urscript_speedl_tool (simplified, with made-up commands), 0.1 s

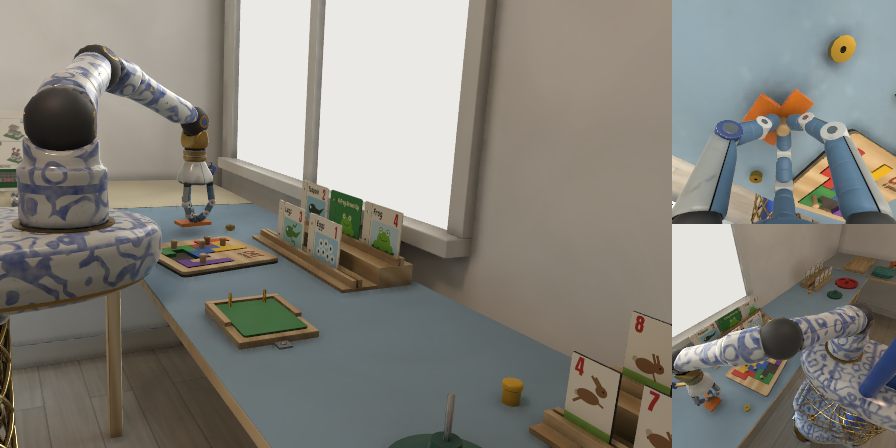R -357 341 1605, 1 100 0, 68 -1 -74, 9, tips 0 -14 146, 10 6 146, -11 6 146. Base. Camera 1127, 1 21 98, 100 -6 0

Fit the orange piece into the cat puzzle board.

speedl(in_tool([-0.130, 0.153, -0.125, 0.03, 0.02, -1.15]), a=5)
rq_move(255)
set_thumb([0.000, 0.000, 0.000])
set_index([0.000, 0.000, 0.000])
set_middle([0.000, 0.000, 0.000])
set_base([0.000, 0.000, 0.00])
